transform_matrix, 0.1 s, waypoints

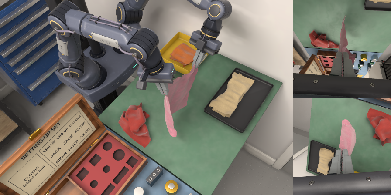R 551 -150 345, 20 9 -98, -91 -36 -22, 2. L 545 61 272, -6 -51 -86, 100 -7 -3, 2. Camera 889 -548 1091, -41 38 -83, 78 62 -10
right matrix: 0.370 -0.907 0.199 0.551 -0.929 -0.358 0.095 -0.150 -0.015 -0.220 -0.975 0.345; gripper: 0.002
left matrix: 0.040 0.997 -0.063 0.545 0.860 -0.066 -0.505 0.061 -0.508 -0.034 -0.861 0.272; gripper: 0.002

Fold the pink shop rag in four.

right matrix: 0.137 -0.988 0.074 0.554 -0.989 -0.133 0.060 -0.136 -0.049 -0.081 -0.996 0.318; gripper: 0.000
left matrix: 0.012 1.000 -0.022 0.552 0.936 -0.019 -0.352 0.093 -0.352 -0.016 -0.936 0.290; gripper: 0.000
